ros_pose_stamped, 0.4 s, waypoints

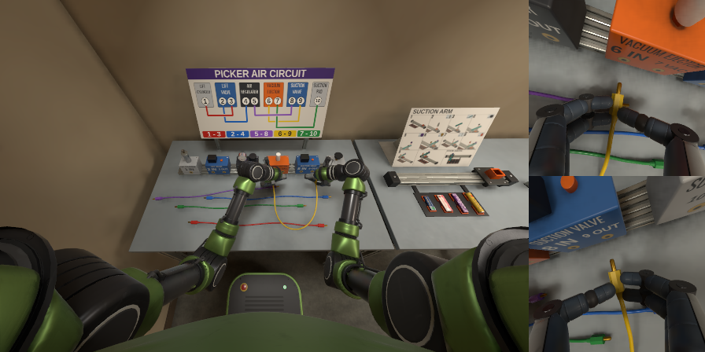R 566 -245 50, 32 11 -94, -15 -97 -17, 5, tips 0 -10 126, 12 12 132, -12 12 130. L 564 -43 51, 32 -10 -94, 15 -98 16, 5, tips 0 9 126, 12 -13 132, -12 -12 131. Base. Head 0 56. Camera 106 -1 773, 56 0 -83, 0 -100 0
right_pose: {position: {x: 0.5658, y: -0.2448, z: 0.0496}, orientation: {x: -0.981, y: 0.088, z: -0.157, w: 0.070}}
right_gripper: {position: 0.0055}
right_thumb: {thumb_x: 0.0000, thumb_y: -0.0101, thumb_z: 0.1260}
right_index: {index_x: 0.0115, index_y: 0.0125, index_z: 0.1315}
right_middle: {middle_x: -0.0115, middle_y: 0.0125, middle_z: 0.1304}
left_pose: {position: {x: 0.5638, y: -0.0434, z: 0.0505}, orientation: {x: 0.982, y: 0.088, z: 0.156, w: 0.066}}
left_gripper: {position: 0.0047}
left_thumb: {thumb_x: 0.0000, thumb_y: 0.0090, thumb_z: 0.1260}
left_index: {index_x: 0.0115, index_y: -0.0134, index_z: 0.1317}
left_middle: {middle_x: -0.0115, middle_y: -0.0122, middle_z: 0.1312}
base: {forward: 0.0000, left: 0.0000, turn_left: 0.000}
head: {pan: 0.000, tilt: 0.971}

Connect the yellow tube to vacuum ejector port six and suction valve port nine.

right_pose: {position: {x: 0.5711, y: -0.2444, z: 0.0360}, orientation: {x: -0.982, y: 0.075, z: -0.158, w: 0.075}}
right_gripper: {position: 0.0000}
right_thumb: {thumb_x: 0.0000, thumb_y: 0.0010, thumb_z: 0.1200}
right_index: {index_x: 0.0115, index_y: -0.0005, index_z: 0.1236}
right_middle: {middle_x: -0.0115, middle_y: 0.0015, middle_z: 0.1244}
left_pose: {position: {x: 0.5709, y: -0.0426, z: 0.0364}, orientation: {x: 0.982, y: 0.077, z: 0.158, w: 0.074}}
left_gripper: {position: 0.0000}
left_thumb: {thumb_x: 0.0000, thumb_y: -0.0010, thumb_z: 0.1200}
left_index: {index_x: 0.0115, index_y: -0.0004, index_z: 0.1237}
left_middle: {middle_x: -0.0115, middle_y: -0.0007, middle_z: 0.1242}
